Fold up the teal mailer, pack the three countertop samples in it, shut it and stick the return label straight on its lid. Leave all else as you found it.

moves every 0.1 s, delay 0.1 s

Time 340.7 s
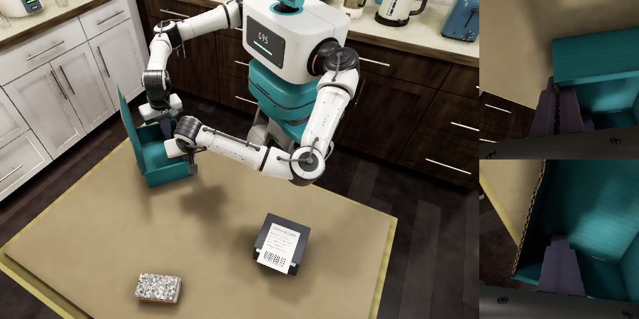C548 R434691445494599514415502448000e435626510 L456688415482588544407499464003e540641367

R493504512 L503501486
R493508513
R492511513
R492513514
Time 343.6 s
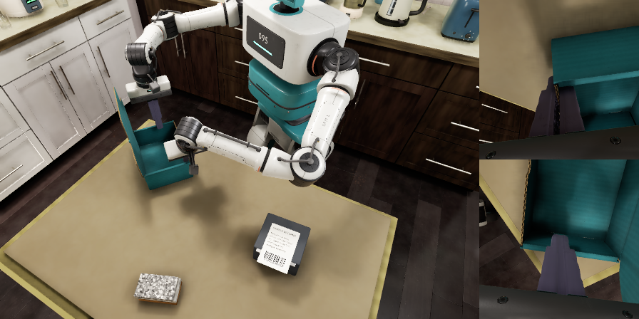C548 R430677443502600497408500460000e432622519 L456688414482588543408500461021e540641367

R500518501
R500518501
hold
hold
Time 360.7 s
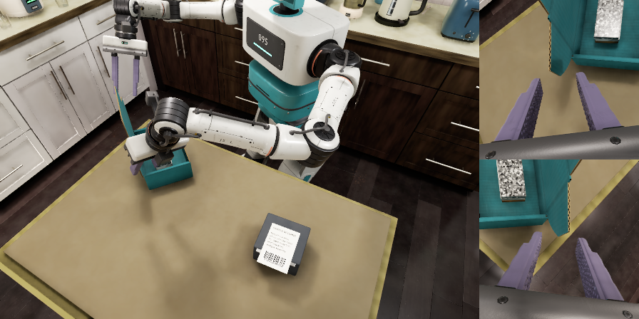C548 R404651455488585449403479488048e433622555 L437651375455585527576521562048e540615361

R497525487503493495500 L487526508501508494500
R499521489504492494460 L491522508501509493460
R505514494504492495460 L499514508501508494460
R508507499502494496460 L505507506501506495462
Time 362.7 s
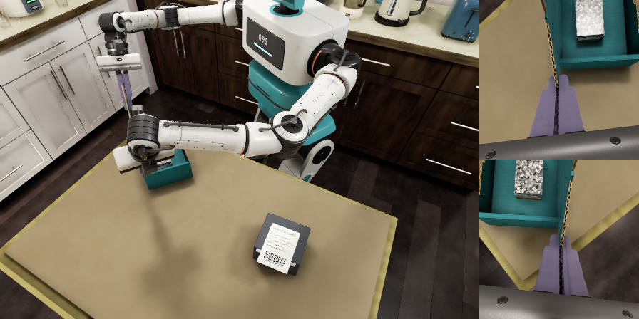C548 R405662450503589454403492477002e431625547 L434662380470589534584508553002e528617368

R513501501498527500500 L510501508502474501500e534505481
R514502500498530499500 L510501510503470500500e532499484
R515501498498533498500e500498504 L510501513503467500500e527498489
R516501496498535498500 L509501515503466500500
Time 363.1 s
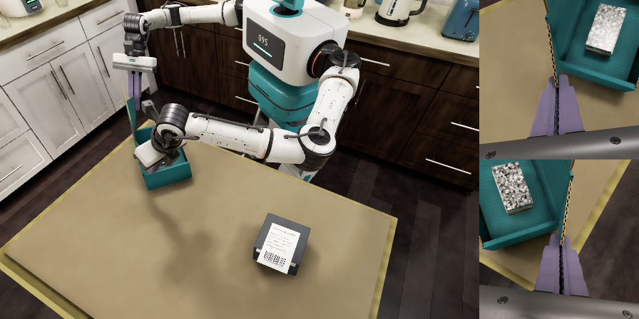C548 R411663450485587453402492516002e432626552 L438663383456587522558508581002e539618362

R515501494498536498500 L507501516504465500500
R515502492498536498500 L505501517504464500500
R513502490497537497500 L502501518504464500500
R511502488497537498500 L500501518504464500500
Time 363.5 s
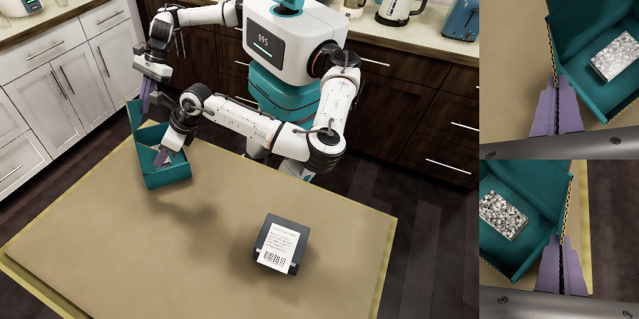C548 R418663446462585465429497570002e431626541 L441663391448586497501504600002e542617360

R509502489496532500500 L499502516503468502500
R508503491496526502500e501495466 L499503513502475505500
R507506495495517507500e501492479 L502506510499484508500
R507509499493510512500e500494492 L505509507496491513500
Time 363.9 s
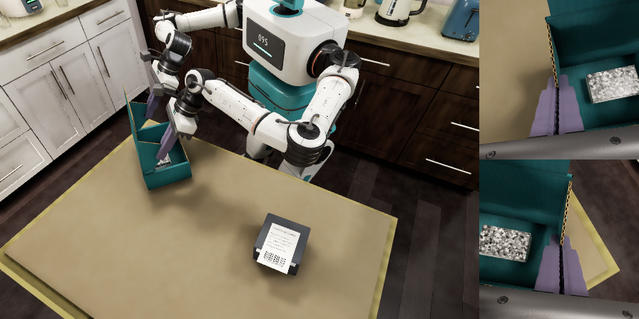C548 R422664442446581477461500592002e431625526 L441664397446581477462500593002e534618364

R507513502492505517500e500494496 L507513504494496518500e514516494
R506516503492502520513e500492493 L507516502492499520500
R506516504493500520500e501492488 L507516502492500519500
R505513503494499517500e502494485 L506514502493501516500
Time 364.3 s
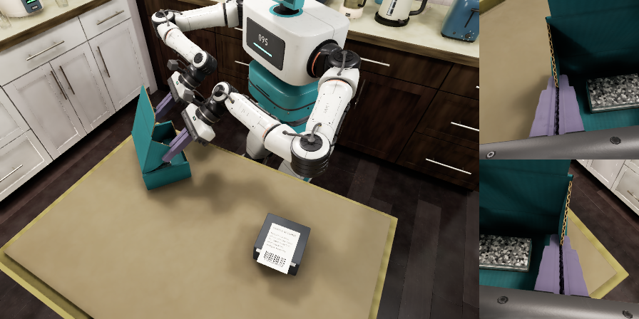C548 R424670443426560470464502593005e431623524 L443669398427560468460499591002e540625362

R504508501497499509500e502496488 L503508501496501508500
hold
L501501501501500499500
R500500500
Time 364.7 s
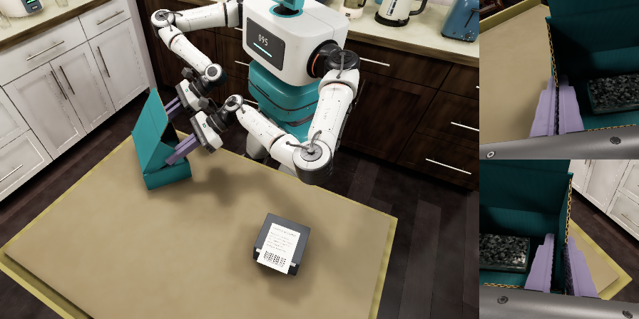C548 R426672443420550467463501593015e431621520 L444672399420549465460500592002e543631362

R500500500500500500500
hold
L500501500
hold
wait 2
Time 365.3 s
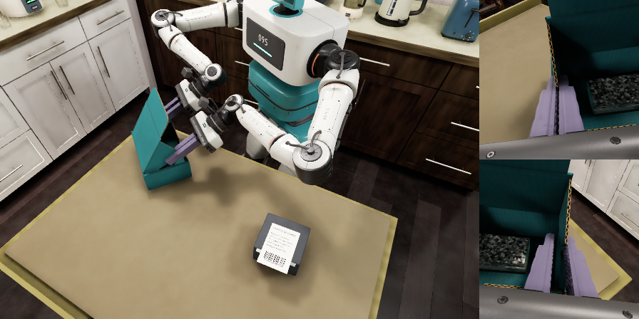C548 R426672443420550467463501593015e431621520 L444672399420549465460500592002e543631362

hold
R501500500
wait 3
R508498503e500491495
R515497507501498500500e502485491
R517496508e501482491
R512495510500499499500e500482498
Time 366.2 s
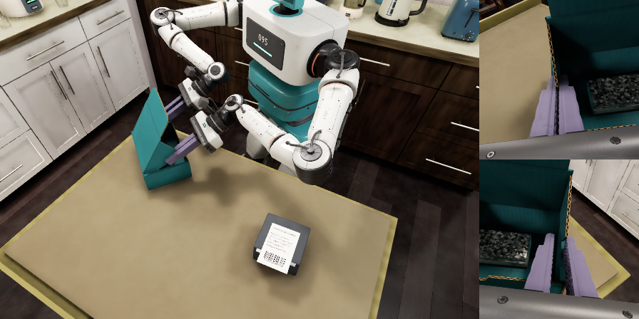C548 R429672445420550467462501592015e432618518 L444672399420550465460500592002e543631362

R499491519494502491500e497473524
R488487528489508482500e492473557
R483481526485513474500e497483571
R484474516482517469500e503494566
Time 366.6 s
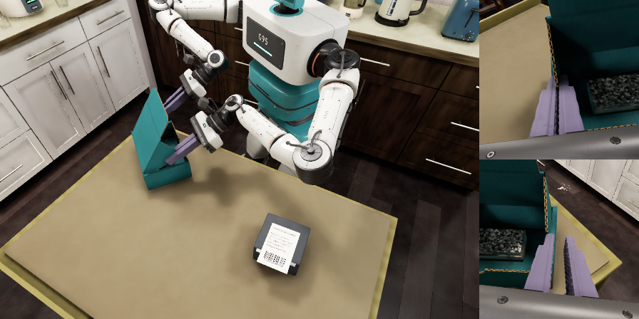C548 R429667455428560466470517594015e430607537 L444672399420550465460500592002e543631362

R486471506482520468500e505498548
R488471501485521467540
R490472499487522467540
R491473498489524467540
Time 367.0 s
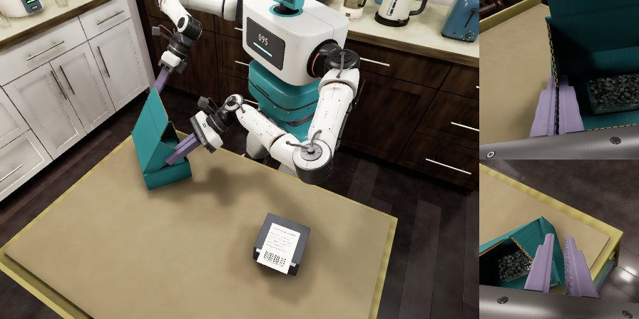C548 R423654457453581466515545588015e432605552 L444672399420550465460500592002e543631362

R491474497491526468540
R491473493494526468526
R492474486497526468500
R493476477499526469500
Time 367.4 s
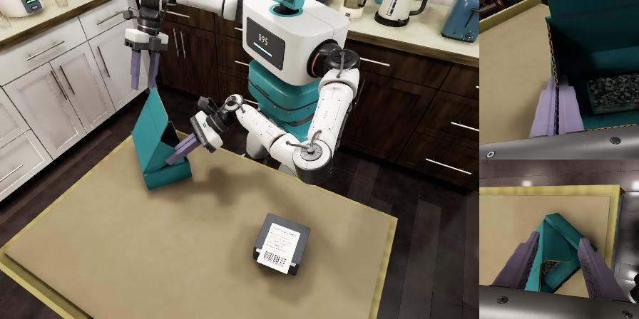C548 R418642455484593468567534566061e431602546 L444672399420550465460500592002e543631362

R496482462501523474500
R498488449501518481500
R503494442501511490500
R509499444
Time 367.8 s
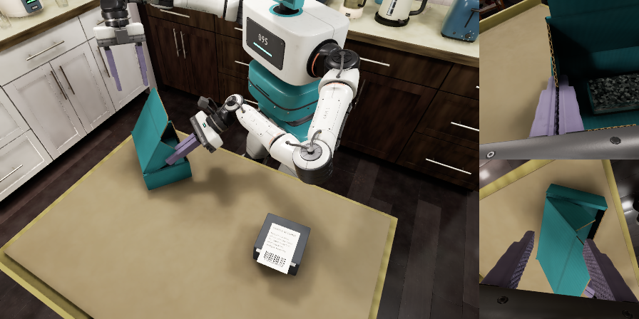C548 R418635437509595470591504541068e433597520 L444672399420550465460500592002e543631362

R518505457
R523510473
R523512489
R521513499
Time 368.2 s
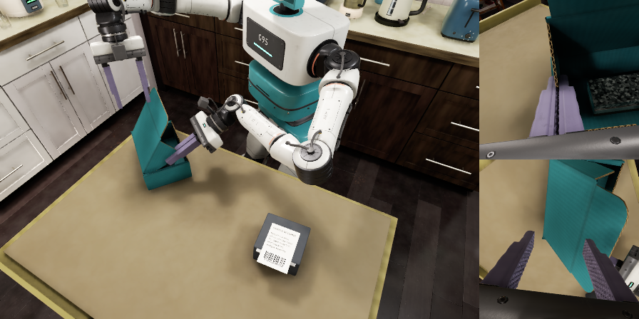C548 R426637420509595471592503540068e436598510 L444672399420550465460500592002e543631362

R516517503
R513522502
R510526502
R507528501500500499476
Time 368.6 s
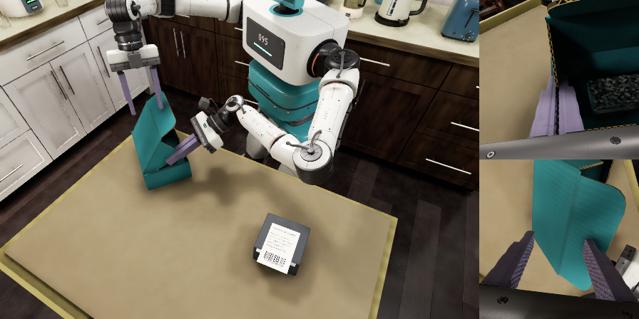C548 R432643422508595470592504540068e434600513 L444672399420549465460500592002e543632362

R501526499
R497523497
R496519499500500501500
R496514500499500503500 L500501501501500499513
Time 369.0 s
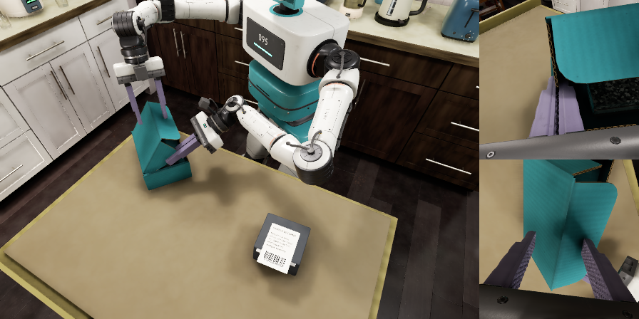C548 R434652422510595471592502540054e433605515 L444672399420549465460500592002e543631362

R499511502
R499509503499500502500
R498507502
L500500499501501500500
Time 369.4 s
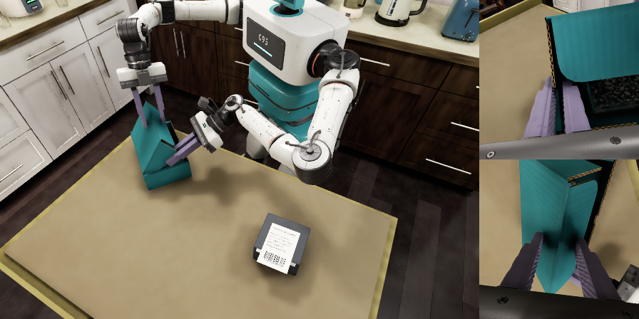C548 R434656422507595469591506540045e432607517 L444672399421550465460500592015e542631362

R497505501501500501497
R497504502501500501496
R497504502500500500509
hold
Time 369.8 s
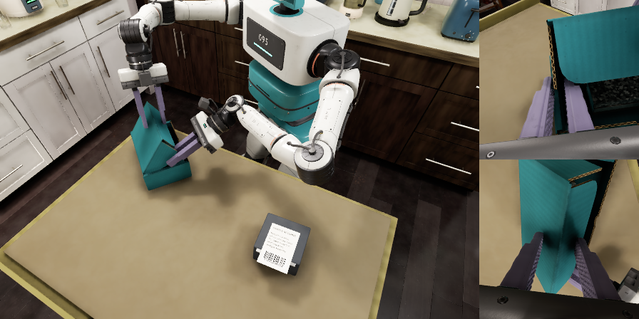C548 R434656422507595469591506540042e432607517 L445672399420550466461499592015e543631362

hold
R497503501
hold
R497503501501500501500
hold
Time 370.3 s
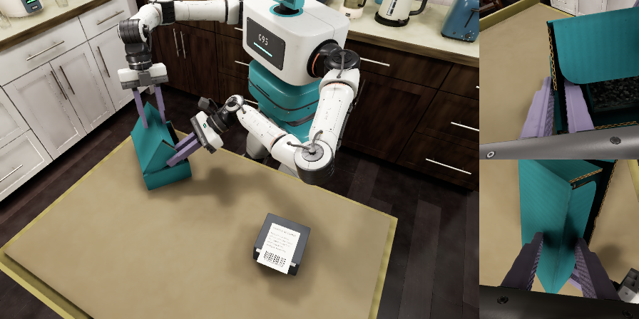C548 R434656422508595468592506540044e432607517 L444672399420550466461499592015e543631362

hold
L508499504500499500500
L516498508
L518497508499499499500
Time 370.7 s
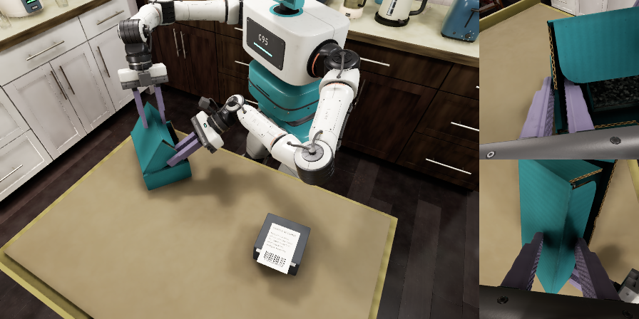C548 R434656422507595469592506540044e432607517 L447672400420550466460499592015e544632362

R498503501 L518496504501500498500
R500507502499500504500e499496506 L518494488508503495500
R502511504498500508500e498498511 L518491470515506491500
R504514505497500510500 L515487466518507489500
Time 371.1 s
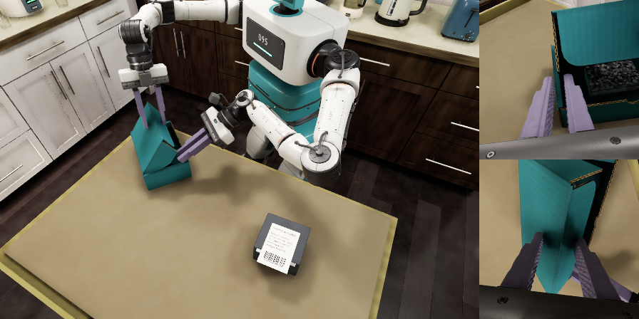C548 R434657423506595468591508540044e432607518 L454670400422554469461497592015e550630359

R504516505496499510500 L510483470519507490500
R503516505496499510500 L506482473519507491500e539476498
R503517505497500509500 L504484479515506493500e524482499
R504517504498499508500e498517505 L502487485510504496500
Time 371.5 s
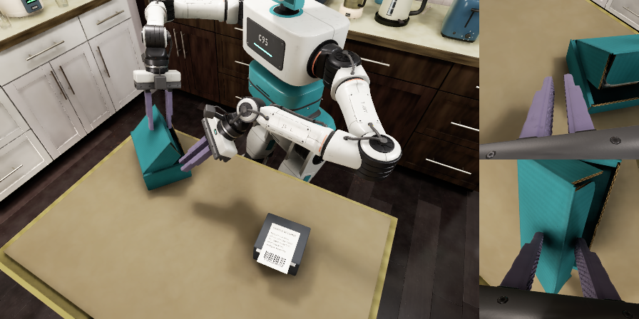C548 R437661424492592461589525539044e431607524 L459663386429571494469476592015e574617355

R504516503499498508500e500549497 L501490488507503496500e505496500
R501514503498500508500e503562497 L500492490505502497500
R501516503496501509500e507556498
R502514502498501504513e507539499
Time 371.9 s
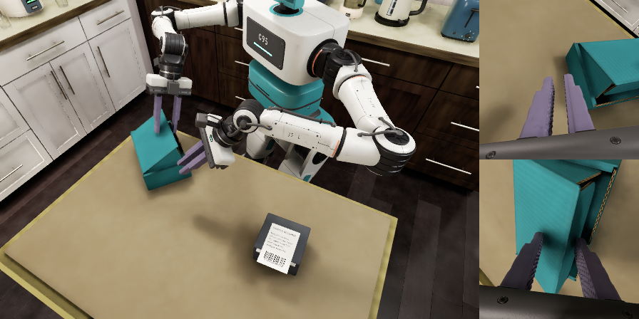C548 R440667425479588456584539538044e432629524 L460658380433574507472466590015e577614355

R503512499503501494500e505519493
R504511499507501485500
R506510500510500480500
R508509502510499477500
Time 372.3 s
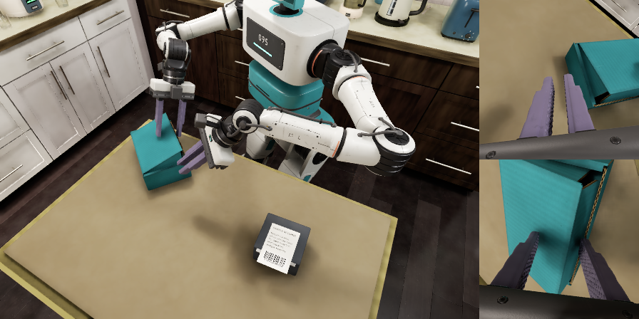C548 R442671426489591461588527538058e433633521 L460658380433574507472467590015e577615355

R509509503510499477500
R508510503508500481500
R506510502506500487500
R504508502504499492500
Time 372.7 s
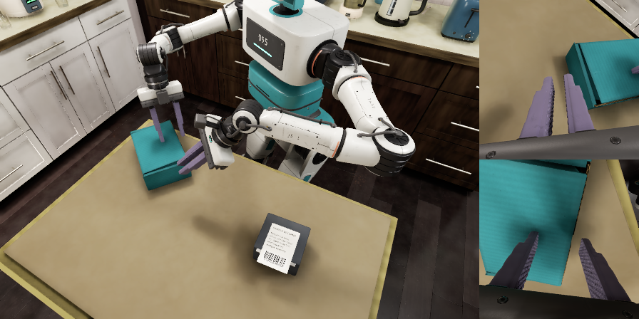C548 R444674426515595472592498540058e434634517 L460658380434574507472467590015e577615355

hold
R501497503
R499486505
R496476506
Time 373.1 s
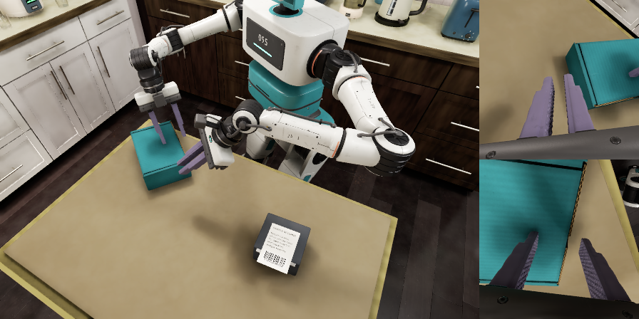C548 R445675427521595476591490541058e435634515 L460658380433574507472467590015e577615355

R496471508
R497477506
R499489503
hold
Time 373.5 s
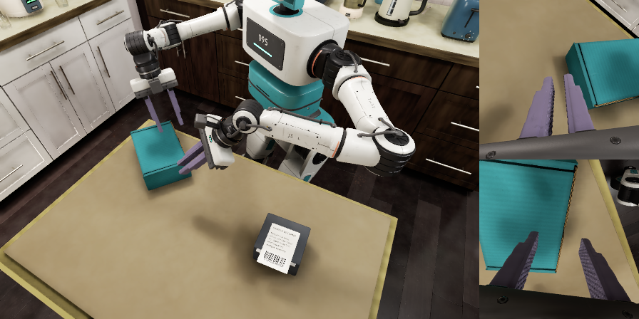C548 R444664430521595476591490541058e433629516 L460658380433574507472467590015e577615355

hold
hold
B500500505
B500500514
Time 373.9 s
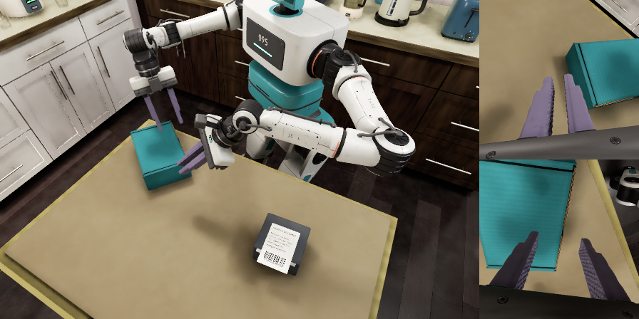C548 R444664430521595476591490541058e433629516 L460658380433574507472467590015e577615355

B500500524
L501500499 B500500534
R500500499 B500500543
L501500499 B500500551
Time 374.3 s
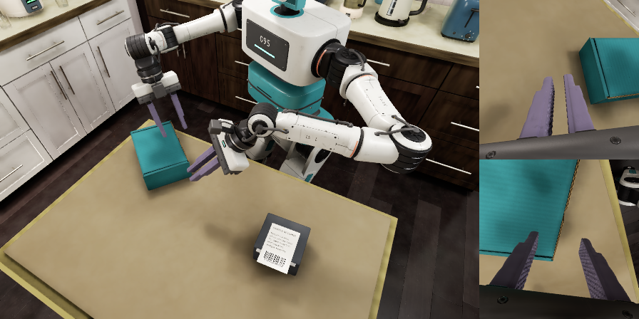C548 R449664421523595478587490548058e432629508 L470658373433574501464467587015e586615357

R501500499 B500500558
B500500565
L501500500 B500500570
B500500574
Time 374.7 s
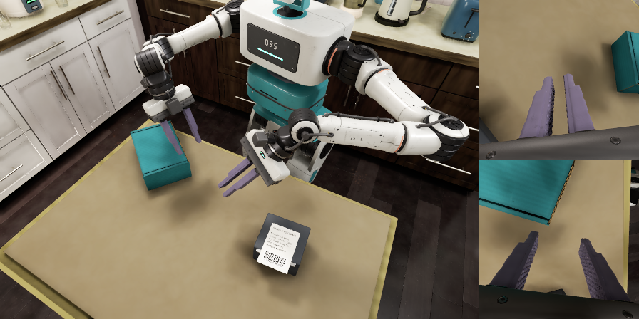C548 R466664401528595483575490566058e431629480 L497658358434574487447467578015e616615369

B500500578
L500500500500499500500 B500500580
B500500579
B500500578
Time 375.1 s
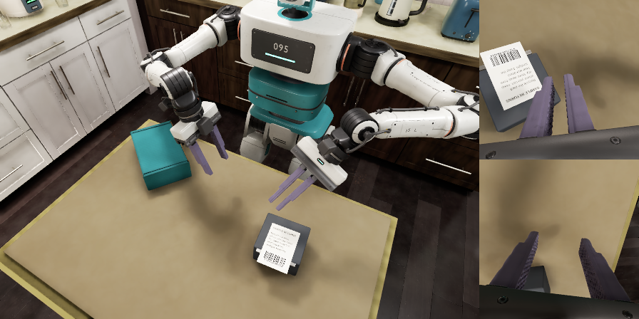C548 R490664384531595490557490582058e437629452 L530658349440574471429466562015e643615389

B500500576
B500500573
B500500569
B500500563
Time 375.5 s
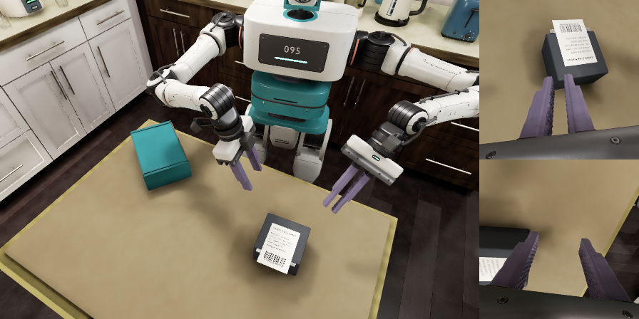C548 R516664373532595498537490592058e448629428 L562658348448574458417466545015e664615412

L499500500 B500500556
B500500548
L499500500 B500500539
R499500500 B500500530
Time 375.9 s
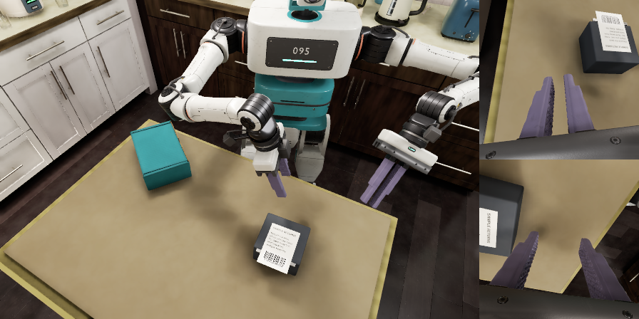C548 R534664370532595502522490597058e459629413 L584658352454574451411466532015e674615430

L499500500 B500500521
R499500500 L499500500500501500500 B500500511
R499500500 L499500499
L499500499
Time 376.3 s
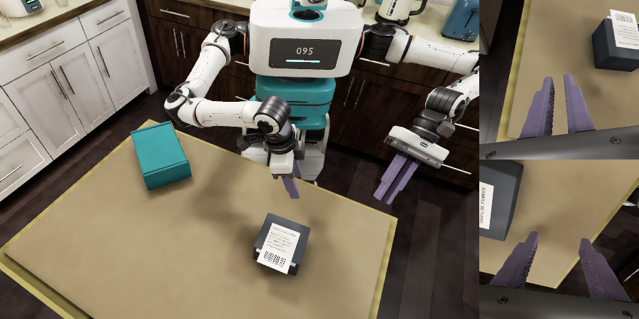C548 R539664369532595504518490598058e462629410 L589658354456574449410466529015e676615435

hold
hold
hold
R505506513508498497468
R510512526517497493500
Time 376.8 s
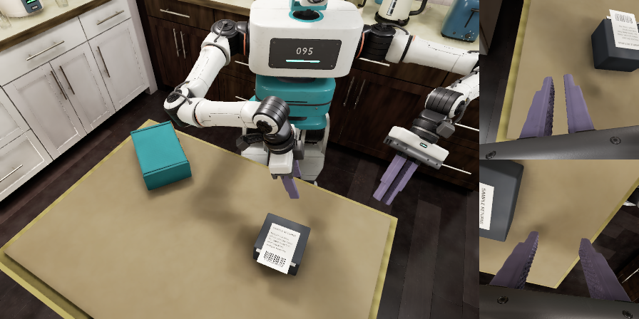C548 R539664370533594505518489598058e462630410 L589658353456574449410466529015e676615435

R514513535525500488500
R516509538531503484500e497521507
R515502529533509482500
R513494513531515481500
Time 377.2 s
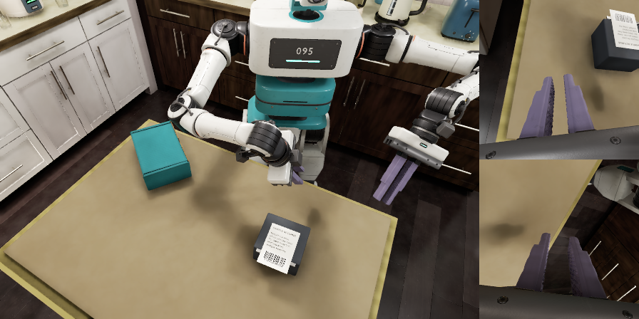C548 R544669383547581535513454588026e462637411 L589658353456574449410466529015e676615435

R509489495528520482500
R503487479526524483500
R496488464523528484500
R489490452519530486500e481508514
